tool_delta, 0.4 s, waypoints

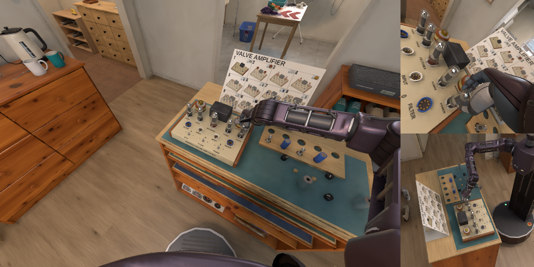R 181 478 410, -1 100 0, 1 0 100, 23, tips 13 21 105, 21 56 105, 5 57 105, -8 36 47, -18 35 43. Base. Head 5 52. Camera 607, 0 79 62, 100 0 0

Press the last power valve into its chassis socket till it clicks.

R500499501500500499515t500493500i500508500m500507500r500498505l500499503 B500501500 E498500
